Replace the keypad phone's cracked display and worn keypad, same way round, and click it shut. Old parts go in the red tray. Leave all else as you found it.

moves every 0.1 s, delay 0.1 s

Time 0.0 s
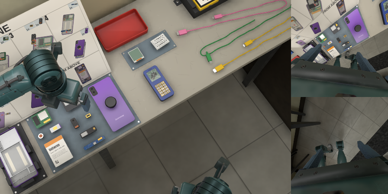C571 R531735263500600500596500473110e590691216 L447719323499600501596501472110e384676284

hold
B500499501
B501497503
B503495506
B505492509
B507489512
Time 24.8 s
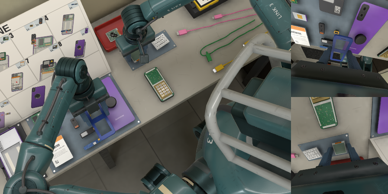C571 R491761377500600500414500448042e559678395 L465749321518594471585500552049e439690264

hold
hold
R500500500500499500492
hold
hold
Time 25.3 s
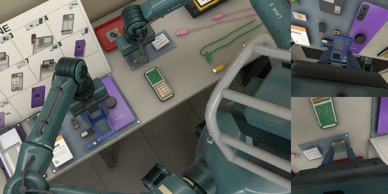C571 R491761377500600500415500448037e559678395 L465749321518594471585500552049e439690264

R500491500
R503483497
R512482484
R523488470e510481500
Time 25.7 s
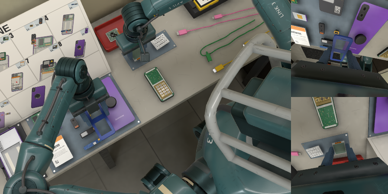C571 R492757376500600500415500448037e560676395 L465749321518594471585500552049e439690264

R530494461e510481499
R531500461e506486498
R522509472
R511513486
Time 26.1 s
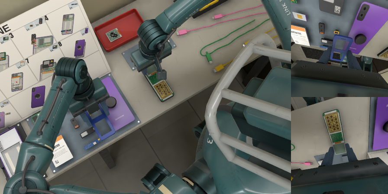C571 R504755361500600501415500448037e564669395 L465749321518594471585500552049e439690264

R504512494
R502507498
hold
hold
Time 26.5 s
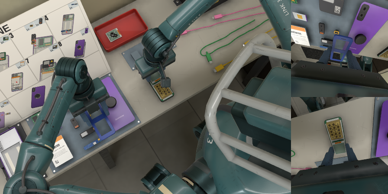C571 R506759359500600500415500448037e563670394 L465749321518594471585500552049e439690264

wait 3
R500504500500501500500
R500507501500502500500
R500507501
R500505500
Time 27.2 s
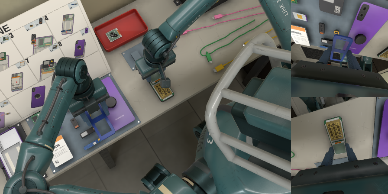C571 R506761359500600500414500449037e563671395 L465749321518594471585500552049e439690264

R500503500
hold
hold
hold
hold
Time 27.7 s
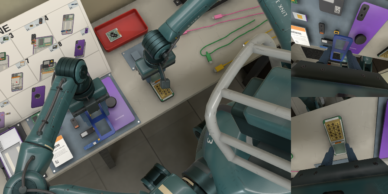C571 R506762359500600500414500449037e563671395 L465749321518594471585500552049e439690264

R500500500500500500510
R500499500500500500505
hold
hold
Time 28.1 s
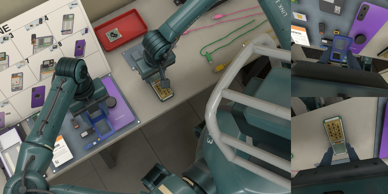C571 R506762359500600500414500449042e563671395 L465749321518594471585500552049e439690264

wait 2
R500495499
R501486499
R505482491
R513487478
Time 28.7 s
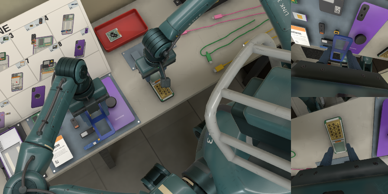C571 R506758358500600500414500449042e563670395 L465749321518594471585500552049e439690264

R516494473
R513498477
R508500486
R505501493
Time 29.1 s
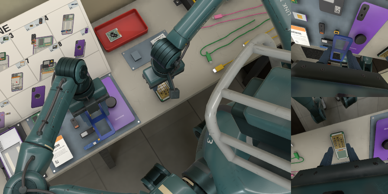C571 R512755349500600500414500449042e563666393 L465749321518594471585500552049e439690264

R502500497
hold
hold
hold
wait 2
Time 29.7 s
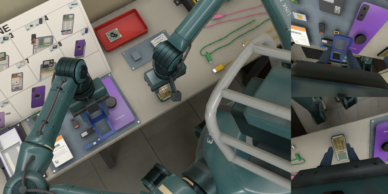C571 R513756348500600500414500449042e563666393 L465749321518594471585500552049e439690264

R500509500
R500516500
R500516500e494506499
R500510500e496502498
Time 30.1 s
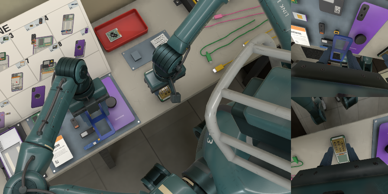C571 R513760348500600500414500449042e562668393 L465749321518594471585500552049e439690264

R500506500
R500503500
hold
hold
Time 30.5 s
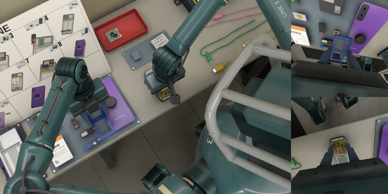C571 R513762348500600500414500449042e560668392 L465749321518594471585500552049e439690264

R500500500500500500489
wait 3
R500500500500500500492
hold
hold
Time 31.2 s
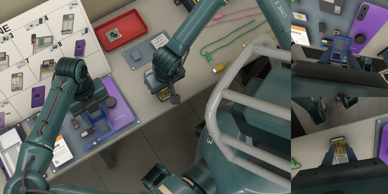C571 R513762348500600500414500449037e560668392 L465749321518594471585500552049e439690264

hold
R500492500
R500484501500499500500
R497476508500494500500
R492474517500487500500
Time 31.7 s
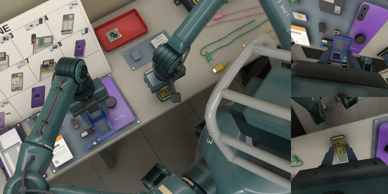C571 R513758348500600500415500448037e562667392 L465749321518594471585500552049e439690264

R484482531500475500500
R479493543500466500500
R477499549500461500500
R476500551500460500500
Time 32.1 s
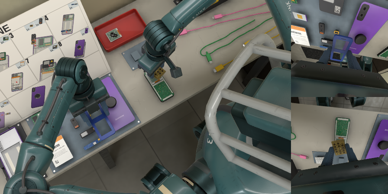C571 R506751362500600500440500420037e567668396 L465749321518594471585500552049e439690264

R476500550501460500500
R476501550501460500500
R476501550501460500500
R476500549500460500500
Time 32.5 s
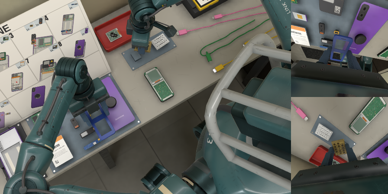C571 R495752383501600500493500400037e567676398 L465749321518594471585500552049e439690264

R477501547500460500500
R480503541500464501500
R486507528501476501500
R492510515501488501500
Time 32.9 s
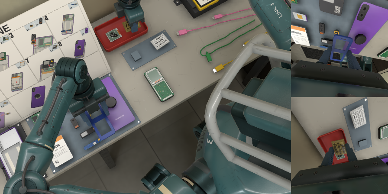C571 R487752401501600499544499410037e561683397 L465749321518594471585500552049e439690264

R496508506
R498504503
hold
hold
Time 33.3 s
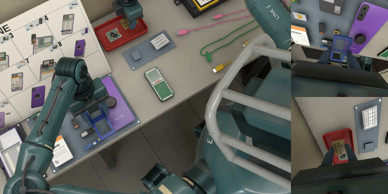C571 R485755404500600500550500413037e559686396 L465749321518594471585500552049e439690264

R500500499
hold
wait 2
R500510499
R500520499e495507499
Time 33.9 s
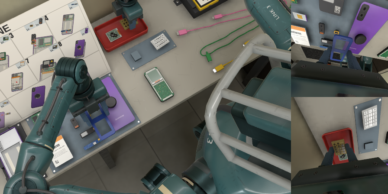C571 R485755404500600500550500413037e559686396 L465749321518594471585500552049e439690264

R500521499
R499514500500499500510
R500508500500500500507
R500503500500500500500
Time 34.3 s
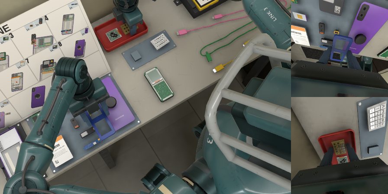C571 R485763404500600500550500414046e558689396 L465749321518594471585500552049e439690264

hold
hold
hold
R500490500
R502481499500500500503
